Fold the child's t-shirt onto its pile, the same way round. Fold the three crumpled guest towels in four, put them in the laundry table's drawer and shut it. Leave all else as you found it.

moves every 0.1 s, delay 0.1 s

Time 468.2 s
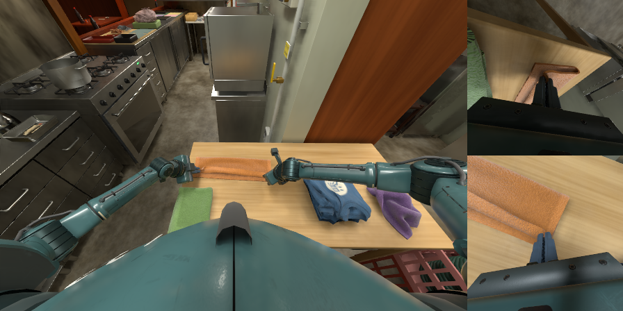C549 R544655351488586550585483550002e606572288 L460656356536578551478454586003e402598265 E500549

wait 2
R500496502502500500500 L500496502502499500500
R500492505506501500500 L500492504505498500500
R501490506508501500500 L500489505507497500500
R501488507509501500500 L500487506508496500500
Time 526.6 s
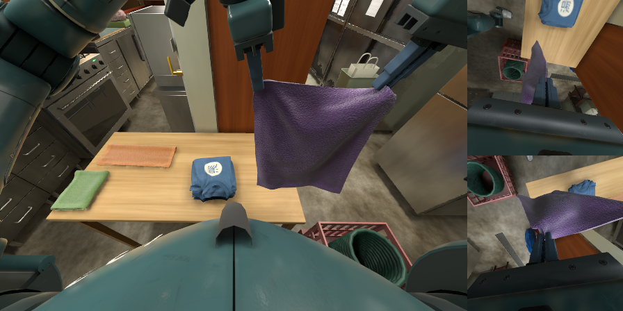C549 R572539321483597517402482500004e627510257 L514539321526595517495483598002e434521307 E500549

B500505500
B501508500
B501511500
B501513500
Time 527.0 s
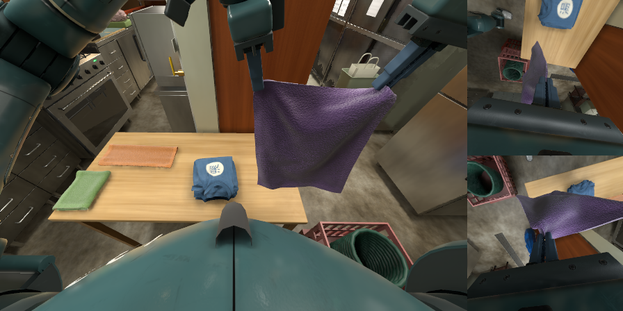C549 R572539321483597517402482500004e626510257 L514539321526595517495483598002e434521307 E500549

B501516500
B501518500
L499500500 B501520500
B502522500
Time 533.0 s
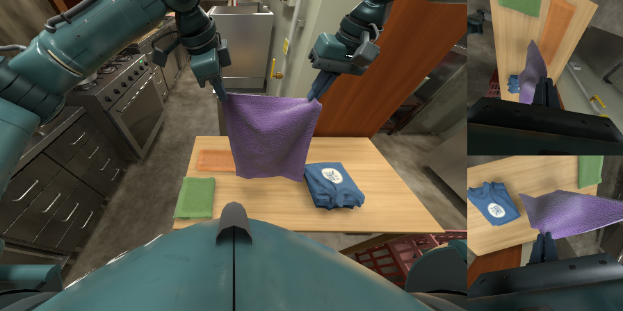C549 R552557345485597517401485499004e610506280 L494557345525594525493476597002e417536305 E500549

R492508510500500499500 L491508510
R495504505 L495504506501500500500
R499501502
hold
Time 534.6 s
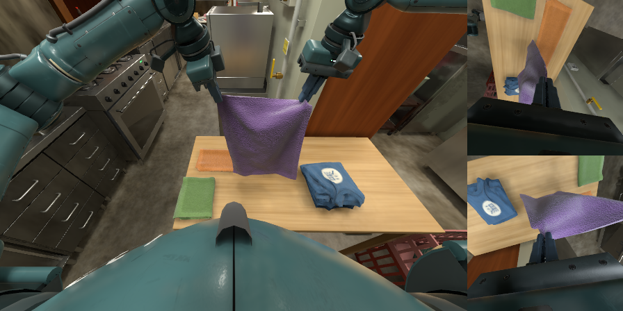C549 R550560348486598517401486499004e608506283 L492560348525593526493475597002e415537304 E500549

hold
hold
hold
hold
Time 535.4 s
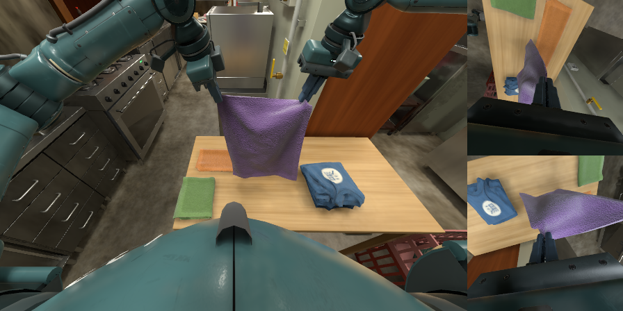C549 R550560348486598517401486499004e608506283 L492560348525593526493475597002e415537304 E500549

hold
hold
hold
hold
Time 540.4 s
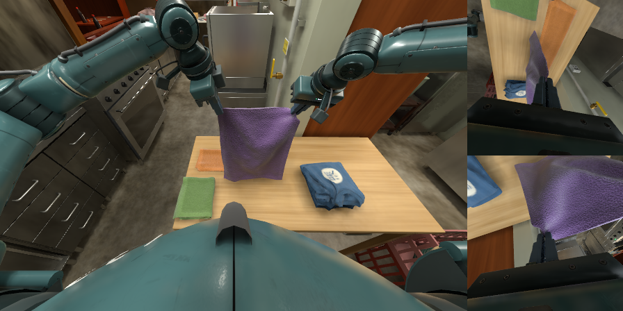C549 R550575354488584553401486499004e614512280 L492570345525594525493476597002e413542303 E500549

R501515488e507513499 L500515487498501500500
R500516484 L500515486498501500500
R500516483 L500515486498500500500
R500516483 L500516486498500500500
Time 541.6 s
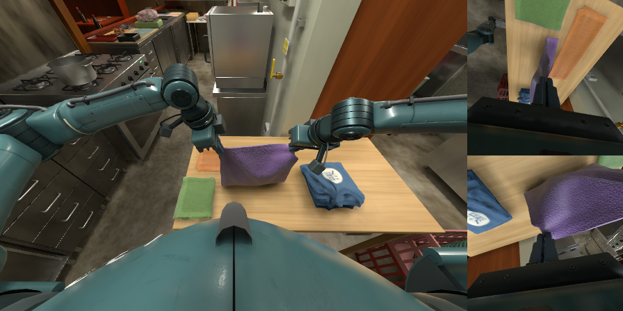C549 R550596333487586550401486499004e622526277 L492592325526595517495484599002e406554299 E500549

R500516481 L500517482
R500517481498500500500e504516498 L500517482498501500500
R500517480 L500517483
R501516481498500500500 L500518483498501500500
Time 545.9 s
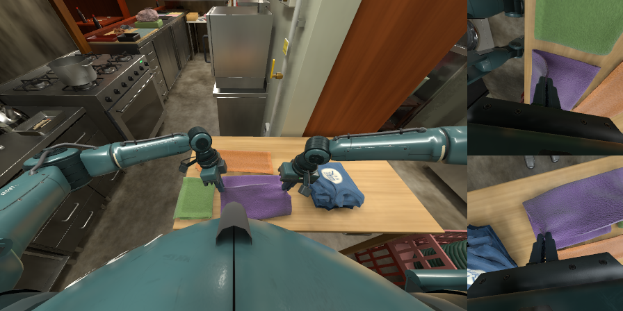C549 R550635324486599504401486500004e615545288 L492634320526594477506522597002e413573296 E500549

R500513520497499500500 L501515519496501500500
R500513519497499500500 L500514519496501500500
R500513518498500500500 L500513518497501501500
R500513518 L500513517498501501500
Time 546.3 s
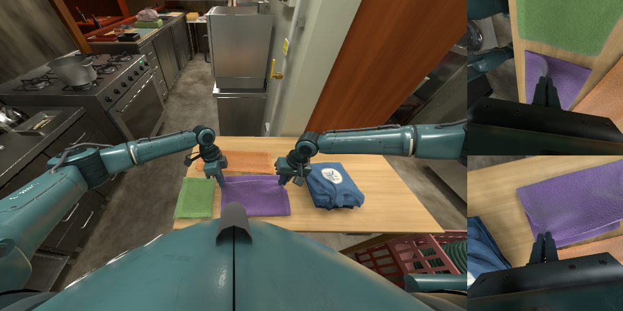C549 R550641332486599500401486500004e609549293 L492640329525592471507528596002e421575298 E500549

R500512517 L500514517498501500500
R501512516 L500514517498500500500
R500512516e488506508 L500513516498500500500
R500513515 L500513514498501500500
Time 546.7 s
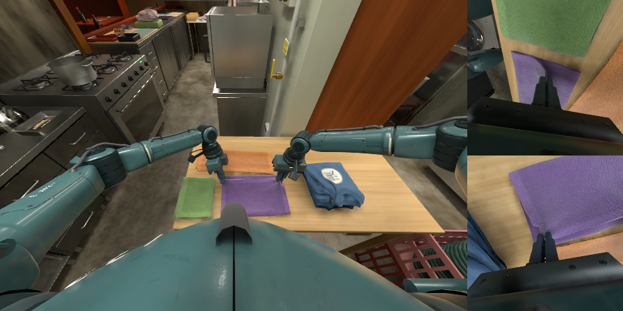C549 R550646340486599500401486500004e604553296 L492646336525591468508531595002e429577300 E500549

R500512514 L500513513498501500500
R500511513 L500513513498500500500
R500511512 L500512511498500500500
R500510511 L500511510
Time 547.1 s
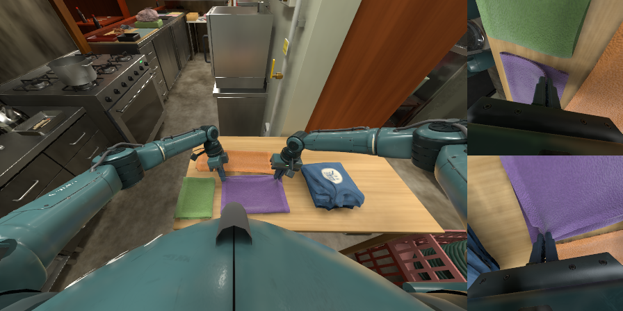C549 R550652346486599500401486500004e600557298 L491652341525590465509534593002e439578301 E500549

R500509509 L500510509499501501500
R500507508 L500508507
R500504504 L500504504499500500500
R500501501
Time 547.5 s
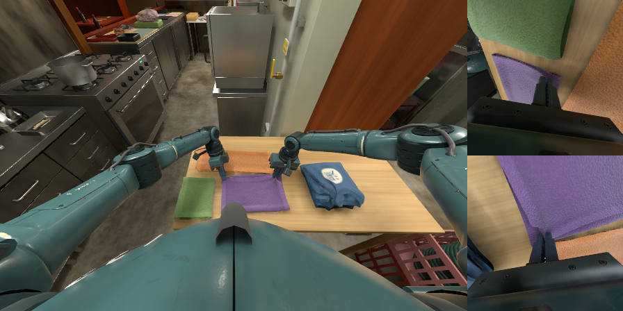C549 R550655349486599500401486500004e597560299 L491656344524590463509536593002e449578302 E500549

hold
hold
hold
R500499502 L500500502
R500499504 L500500503
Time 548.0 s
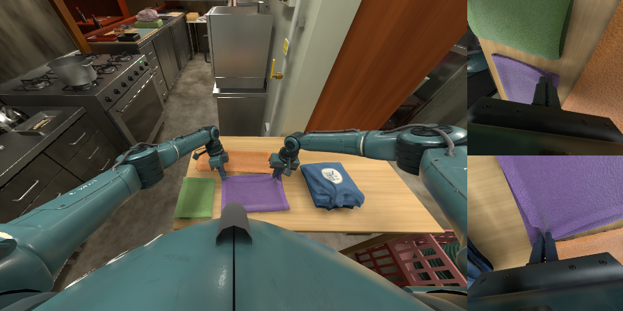C549 R550655349486599500401486500004e597560299 L491656344524590463509536593002e450578302 E500549

R500498504 L500500503
R501498502500500500506 L500500504500500500510
R502498501 L500499505500500500508
R504499500500500500513 L501498504500500500516
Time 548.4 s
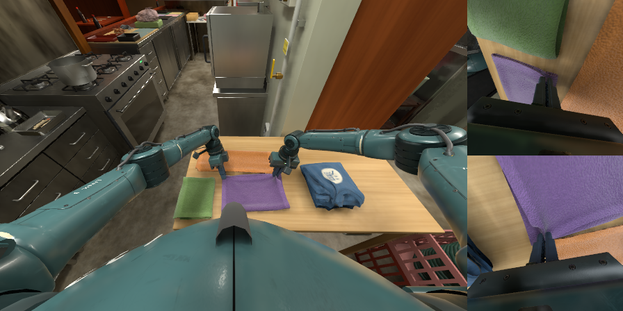C549 R550654350486599500401486500010e597560299 L491656346525590463509536593008e455577302 E500549

R505499500 L500498504
R505499500500500500512 L499498504500500501514e529492498
R504499500 L500498502e523494498
R504500500 Le508498499
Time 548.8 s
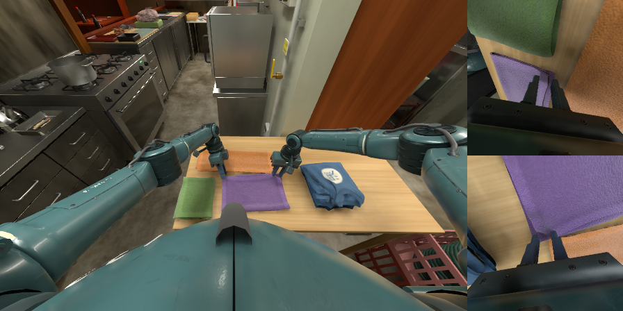C549 R552653350486599500401486500031e598559299 L492654348524590463509536593030e464574301 E500549

hold
R501500500
hold
hold
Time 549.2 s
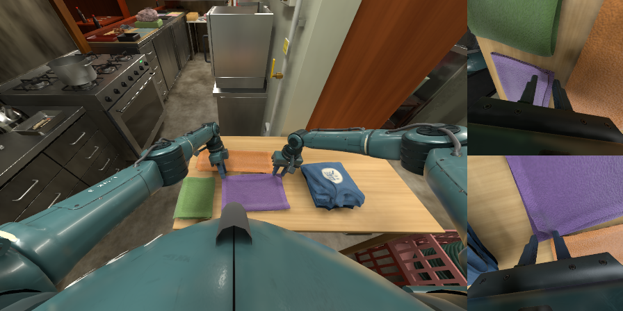C549 R553653350486599500401486500031e598559298 L491654348524590463509536593030e464574301 E500549

R500497500500500500510 L501497502501500500510e475503504
R500494500 L500492501502500499500e451505506
R500493500 L498490498502500499500e454504504
R500494499 L499489499502499500500e471501501
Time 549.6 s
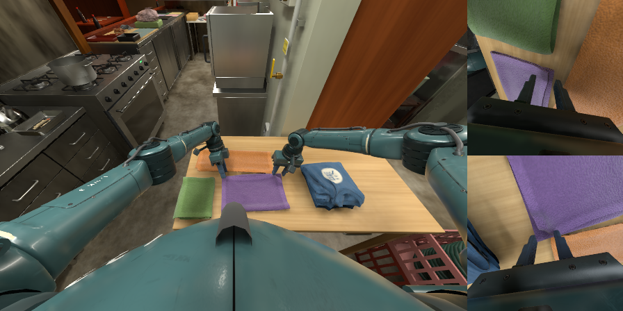C549 R553652350486599500401486500041e599558298 L491652348524590465509534594040e450575303 E500549

R500490499 L501484500504499500500
R500484500 L501477501506498499500
R500480500e505485500 L499472500507498499500
R501479500e505484500 L498471499507498500500
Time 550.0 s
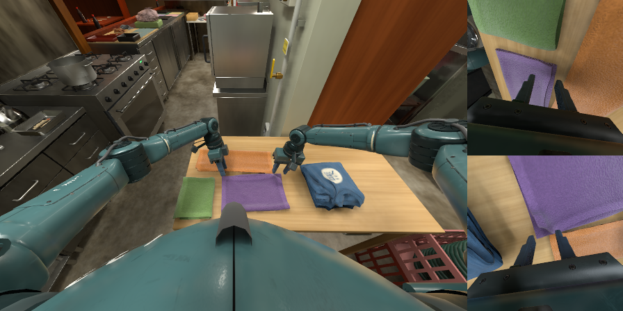C549 R553646350486599500401486500041e601554298 L491644348525593472507527596040e435573303 E500549

R502477500500499499500e506487498 L497471498507499501500
R502476499501497498500e507487497 L495469497507499501500
R503475499503494498500e508485496 L491468495508498501500
R504475499503492497500e508483495 L487468494508498501500
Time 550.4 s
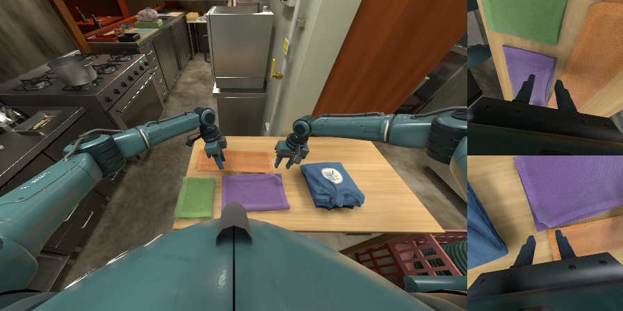C549 R554635350488599501401488496041e604547297 L489630347524596484504515599040e422567302 E500549

R504473499503492497500 L483468493508498501500
R506474499504492497500 L480469491509498501500
R507474498504491496500 L476470489509499502500
R508474498504491496500 L473471488508499502500
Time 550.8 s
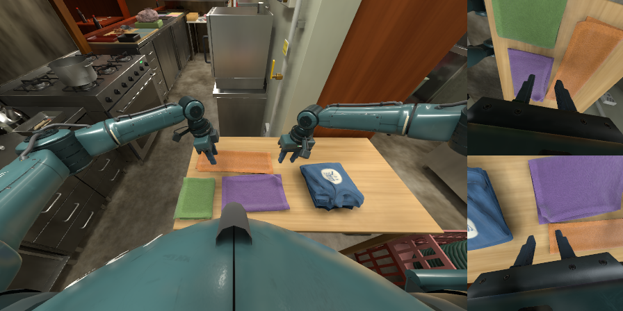C549 R557625349492600506402493483041e608541294 L481617344523597499500501600040e408562298 E500549

R508475498504492497500 L471473487508498501500
R509476498503492497500 L469475486508498501500
R509477498503492497500 L468477485507498501500
R509479498503493497500 L468479485507498501500
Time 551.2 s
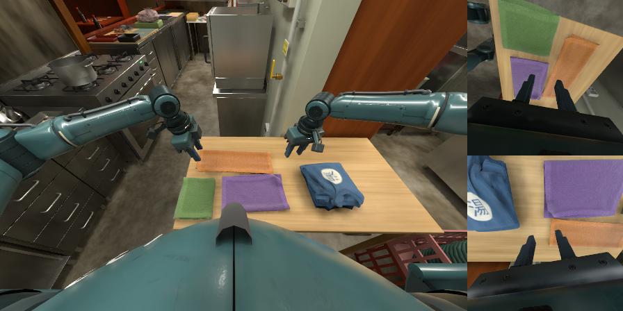C549 R560613348496599511405500470041e613536290 L468605338520597512498488599040e393556288 E500549

R509481498503494497500e507488491 L469482486506499502500
R509482498503494497500 L470484486506499502500
R508484498502495498500 L472486487505499501500
R506486498502495499500 L475489488504499500500
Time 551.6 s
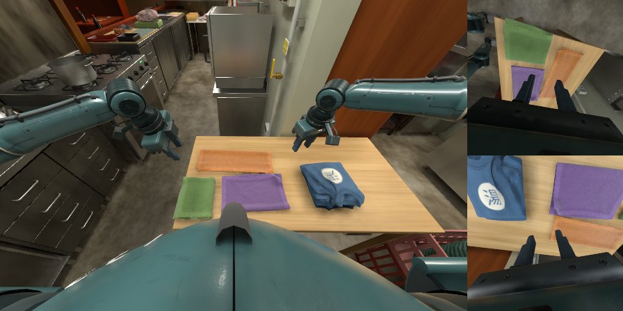C549 R564604347499599516408506461041e616531286 L454596331518596523496478597040e382551276 E500549

R505491499501497499500 L483494492503499500500
hold
hold
hold
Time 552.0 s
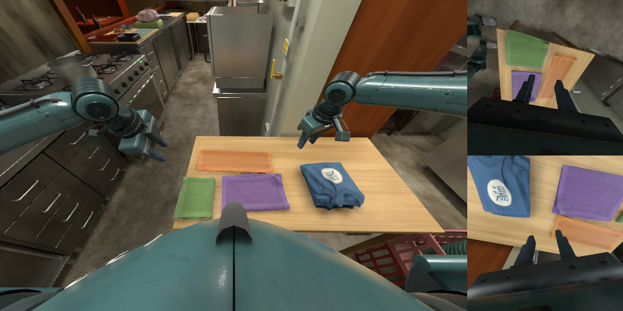C549 R566601347500599517409507458041e617530285 L448594329517595527495474596040e378550271 E500549

L500500500
B498499500
B488497500
B475495501
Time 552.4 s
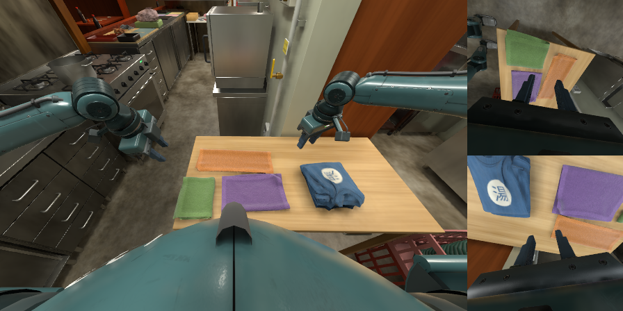C549 R566601347500599517409507458041e617530283 L448594329517595526495474597040e379550269 E500549

R500498497501500500500 B467493502
B471494501
B486497500
hold
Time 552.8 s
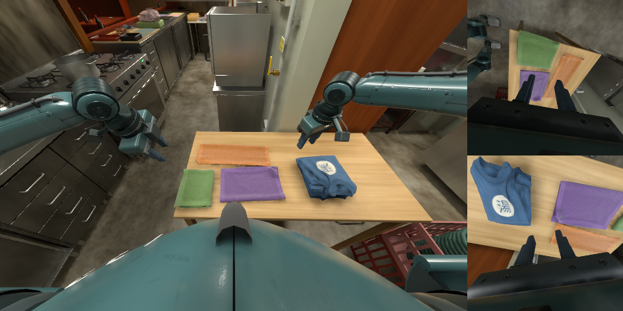C549 R566600347500598518409507458041e617530286 L448593329517595527495474596040e378551272 E500549

hold
hold
hold
hold
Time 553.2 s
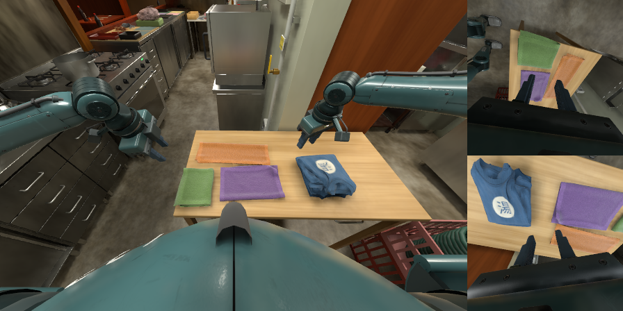C549 R566601347500598517409507458041e617530285 L448594329517595526495474596040e378550271 E500549

hold
hold
R500504500e500504500 L500504500e500504500
R500511500e500511500 L500511500e500511500
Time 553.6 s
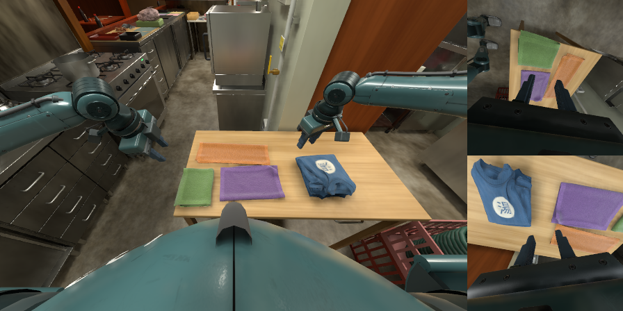C549 R566601347500598517409507458041e617531285 L448594329517595526495474596040e378551271 E500549

R500519500e500518500 L500519500e500518500
R500525500e500522500 L500524500e500522500
R500526500e500524501 L500526500e500523499
R500520500e500520500 L500521500e500519500
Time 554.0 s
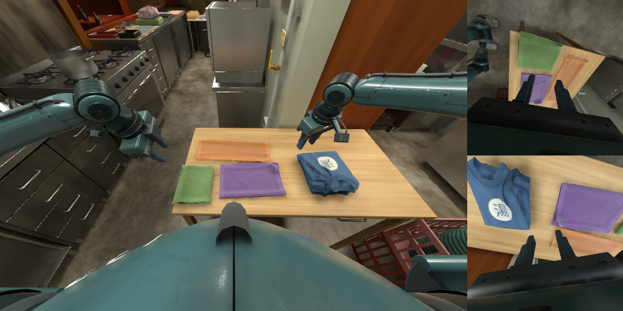C549 R566602347500598517409507458041e617532285 L448595329517595526495474597040e378552271 E500549

R500518500e500518500 L500519500e500519500
R500518500e500519500 L500518500e500520500
R500517500e500518500 L500516500e500518500
R500511500e500515499 L500511500e500515501
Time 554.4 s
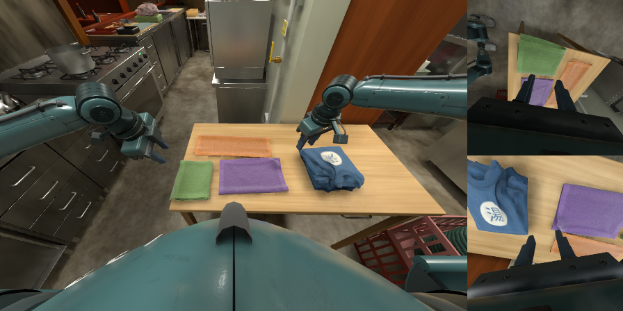C549 R566603347500598517409507458041e617532285 L448596329517595526495474597040e378552271 E500549

hold
hold
hold
hold
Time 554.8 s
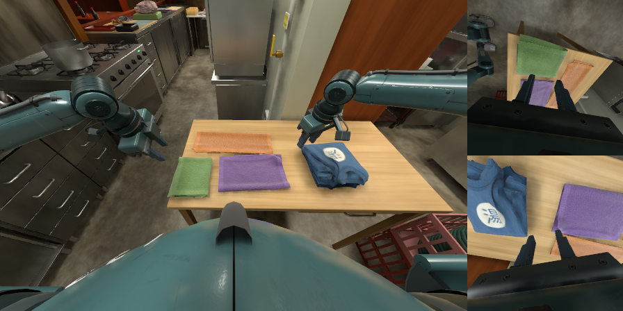C549 R566600347500598517409507458041e617530285 L448593329517595526495474596040e378550271 E500549

hold
R507500496501498499500
R514498491503495499500
R518497488504494499500
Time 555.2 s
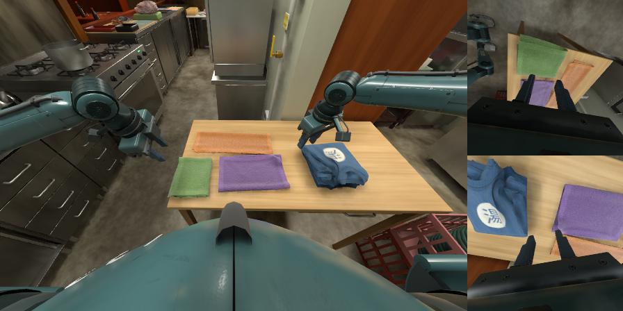C549 R568600345501598519410509456041e620530281 L448594329517595526495474597040e378550271 E500549

R519498487504493498500
R520498486504492497500
R521498485505492497500
R523498484505492497500
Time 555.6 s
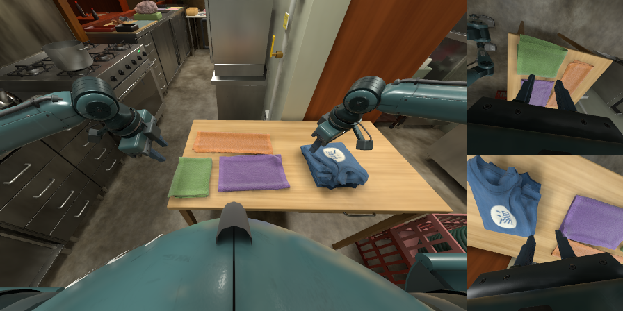C549 R576599339501597525416515447041e628532270 L448594329517595526495474597040e378550271 E500549

R523499483505491497500
R524500482506490497500
R524500481506490497500
R524499481506490497500
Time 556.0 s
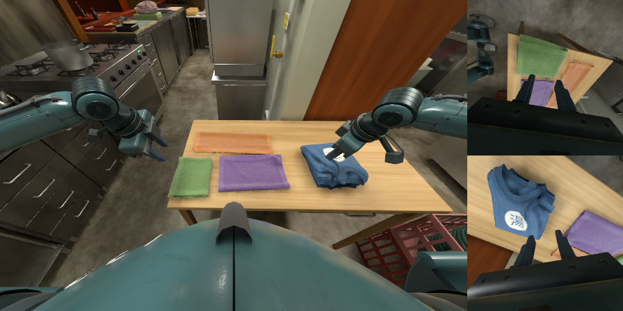C549 R587599332501594534426524438041e635537254 L448594329517595526495474597040e378550271 E500549

R524500480506490497500
R524501479507491495500
R524503478507492493500
R525507477506494491500
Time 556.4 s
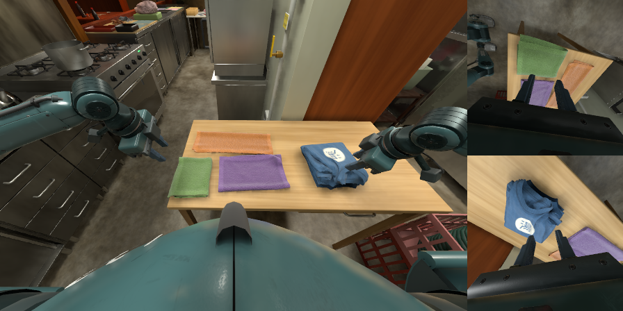C549 R598599323502590544437536431041e638545233 L448594329517595526495474597040e378550271 E500549

R526512475506495490500e495519453
R525517474507495490500e491519450
R524520475507495491500e488513452
R524523475507495491500
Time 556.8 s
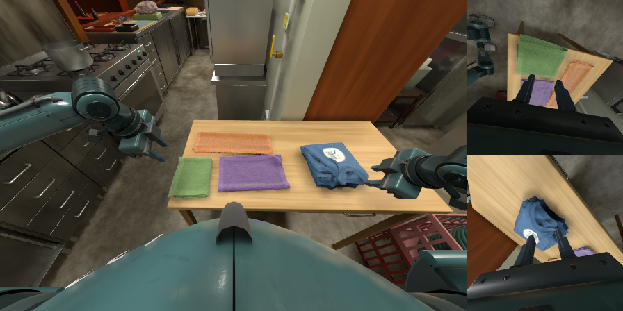C549 R609605311511584554450551430041e634552212 L448594329517595526495474596040e378550271 E500549

R522524477507496490500
R519526478507496490500
R517526480507495490500e482509468
R515526483508496491500
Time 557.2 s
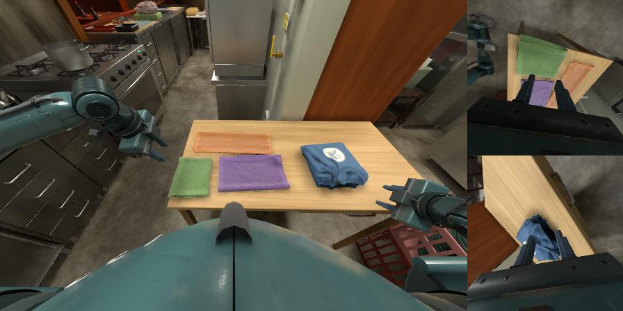C549 R619616301519575563463565434041e627555195 L448594329517595526495474597040e378550271 E500549

R511525486509497492500
R507519490507498494500
R504512494505499496500
R505510495503501497500e504493502
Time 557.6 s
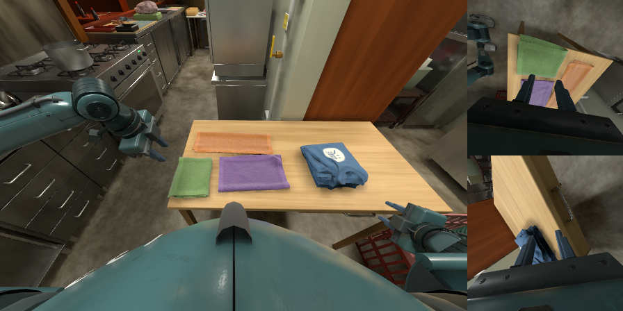C549 R623626296524565572474576440041e619563186 L448594329517595526495474596040e378550271 E500549

R505511495503501498500e522471519
R506511494502500497500e531458534
R503511495504499497500e532459548
R501515496507499497500e530469561
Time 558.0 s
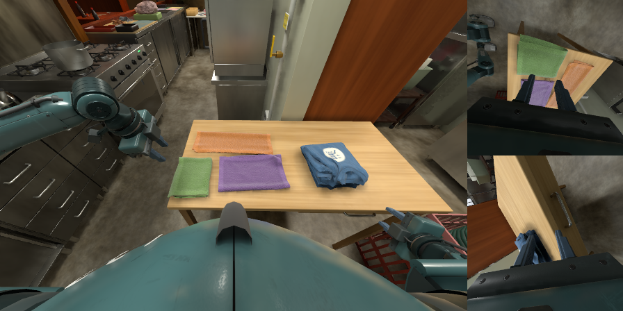C549 R625631293527561574478579443041e630547200 L448594329517595526495474596040e378550271 E500549

R502521496508499497500e526484574
R503524495510498496500e517501579
R503527496510498496500
R503527497509499496500
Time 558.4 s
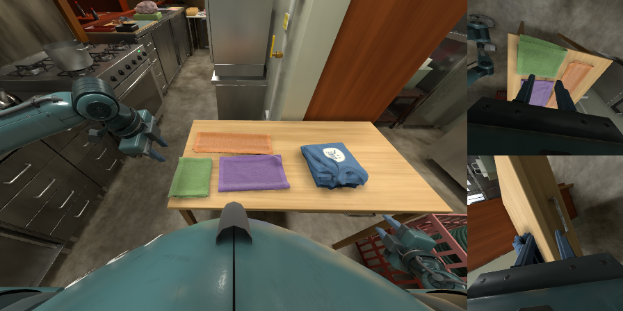C549 R626641291527549583484587453041e638547233 L448594329517595526495474596040e378550271 E500549

R502526499508500497500e493534548
R501525502506500497500e490534532
R501523504504500498500e490529520
R501521504503500499500e491525512
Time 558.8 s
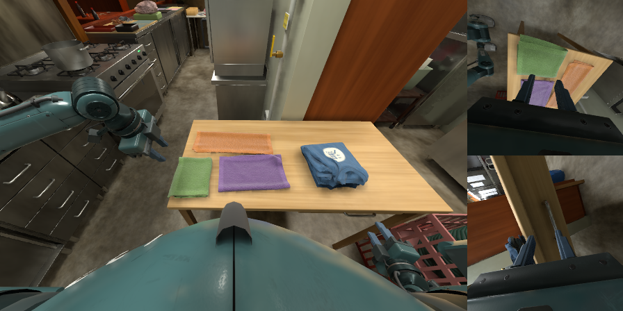C549 R627652291528539588488592463041e634561249 L448594329517595526495474596040e378550271 E500549

R501518505503500499500e492523507
R501514504503501499500e494517503
hold
R500501500
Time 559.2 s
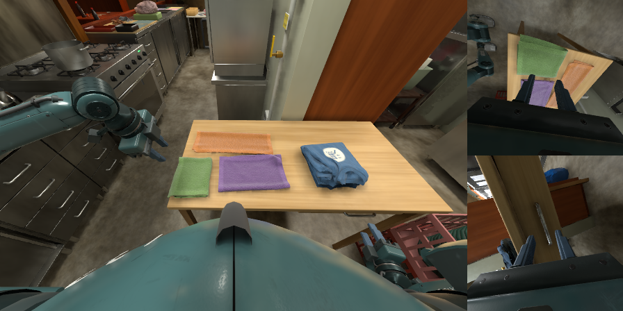C549 R627659293529534590489594468041e631568251 L448594329517595526495474597040e378550271 E500549

R500500500
hold
R501501502499500500497
R502502506
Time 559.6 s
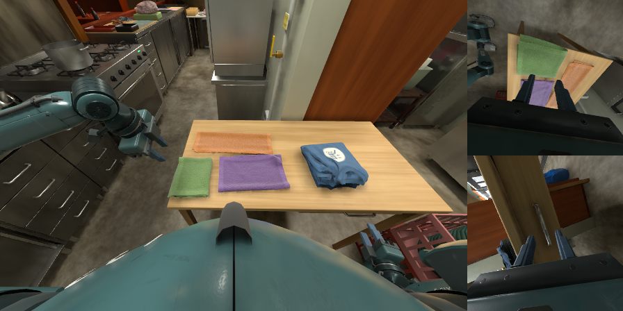C549 R627659293529535589489594467040e631568251 L448594329517595526495474596040e378550271 E500549

R504503510500500500496e500501498
R505504513e500502496
R506505513e500502496
R506505514e500502496
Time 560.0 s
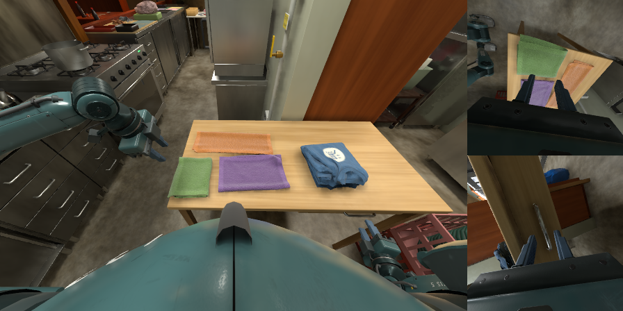C549 R629661299529534589489594467036e631569250 L448594329517595526495474596040e378550271 E500549

R505504514500499499496e499503498
R504503511
R503503508
hold
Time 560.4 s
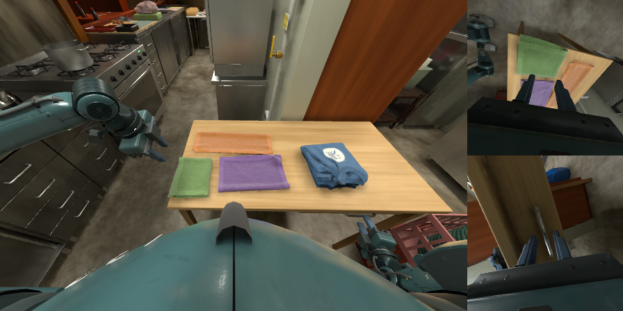C549 R631663304529534590490594467032e630571250 L448594329517595526495474596040e378550271 E500549

R500500501
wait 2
R500500501
R501501503
R502502505
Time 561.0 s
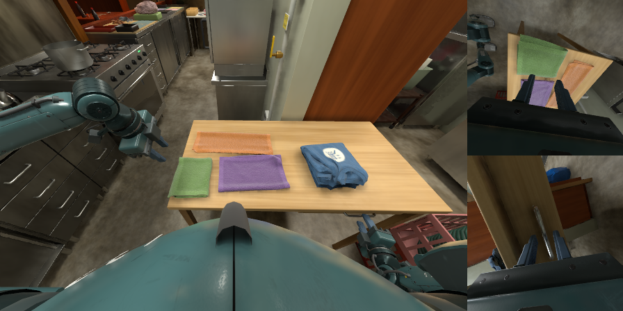C549 R631663304529534589490594467032e630571250 L448594329517595526495474597040e378550271 E500549

R501502505500501501500
R501502505
R502502505
R502502505
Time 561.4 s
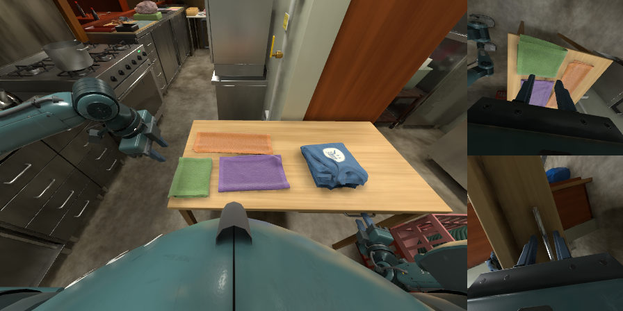C549 R632664306529535589489594467032e630571251 L448594329517595526495474596040e378550271 E500549

R502501505
R502501505
R501502505
R501502505
